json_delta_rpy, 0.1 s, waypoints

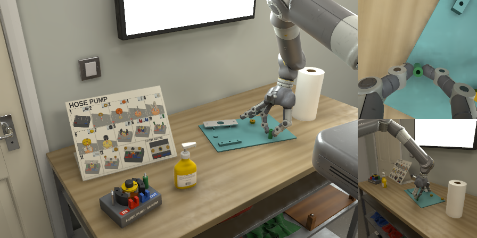R 593 -118 877, -7 26 -96, 96 29 0, 12, tips 0 -18 176, 30 125 157, 0 17 179, -30 125 157. Base. Camera -308 716 1535, 80 -38 -46, -44 -90 -1

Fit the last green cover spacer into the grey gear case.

{"arm": {"position": {"x": 0.0, "y": 0.0, "z": -0.4}, "grip": 0.00, "thumb": {"thumb_x": 0.0, "thumb_y": 10.4, "thumb_z": -5.2}, "index": {"index_x": 0.0, "index_y": -8.3, "index_z": 7.3}, "middle": {"middle_x": 0.0, "middle_y": -18.0, "middle_z": -8.6}, "ring": {"ring_x": 0.0, "ring_y": -7.8, "ring_z": 6.7}}}
